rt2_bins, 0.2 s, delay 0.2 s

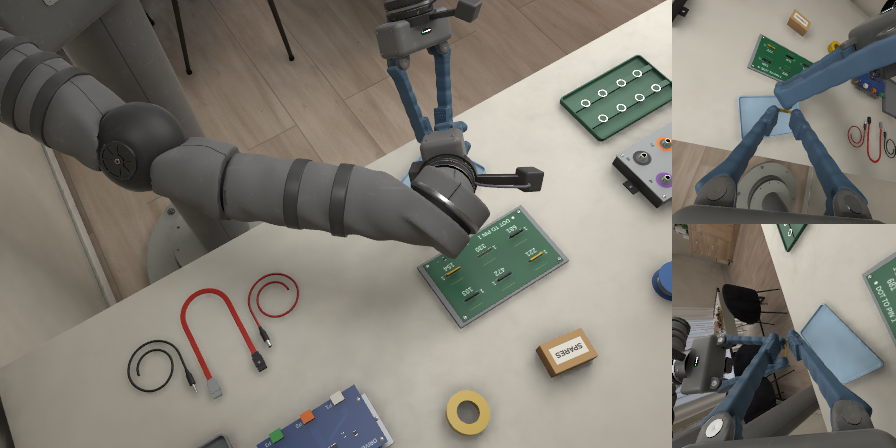R 610 141 136, -32 73 -60, 54 -38 -75, 12. L 572 145 123, 55 -38 -75, -25 -93 28, 18. Camera 811 -296 811, -34 31 -89, 78 61 -9

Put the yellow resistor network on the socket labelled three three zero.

0 125 128 125 128 126 130 230 128 128 128 128 128 128 237
